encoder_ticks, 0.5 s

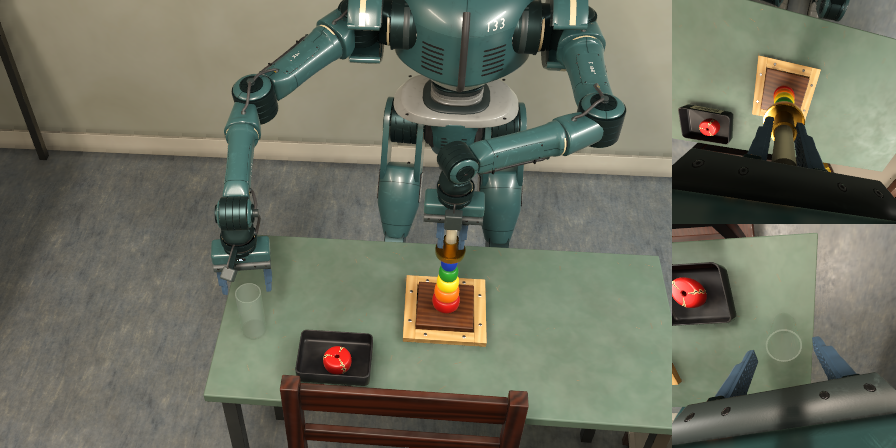R joints 80 42 -85 48 -95 84 -4, 588 -411 144, 0 -1 -100, 18 -98 0, 77. L joints 90 9 -89 73 -90 91 -116, 505 -7 222, 0 0 -100, 2 100 0, 29. Torso joints 390. Base. Camera 1668 -62 1464, -69 -10 -72, -11 99 -3
2958,2527,1086,2599,967,3008,1999,77,3073,2145,1034,2883,1020,3084,729,29,390,0,0,2048

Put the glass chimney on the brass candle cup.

2910,2507,1084,2563,965,2956,1984,77,3075,2142,1031,2882,1018,3086,351,20,390,0,0,2048
